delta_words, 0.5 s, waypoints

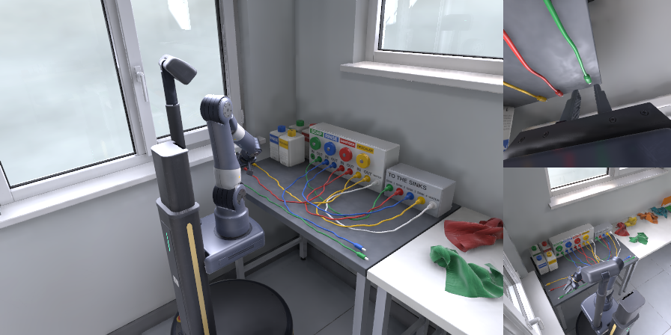R -117 745 1588, -39 73 56, -82 0 -57, 28. Base. Camera 812, -3 42 91, 100 6 0

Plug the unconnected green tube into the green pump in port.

R left 28 down 46 away 38 tipaway 0 B500500500
